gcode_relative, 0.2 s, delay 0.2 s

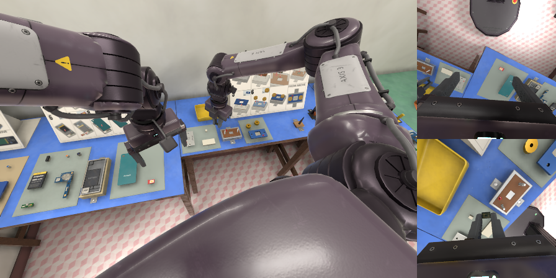R 515 -332 77, -1 0 -100, -94 -33 1, 18. L 372 -54 279, 0 0 -100, 0 100 0, 110. Camera 118 -40 667, 48 -29 -82, -52 -85 0

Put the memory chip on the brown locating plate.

T1 G91 G1 X-18.4 Y-17.1 Z-5.1 A0.0 B-0.1 C17.3 S16.6
T2 G91 G1 X-0.4 Y0.3 Z0.1
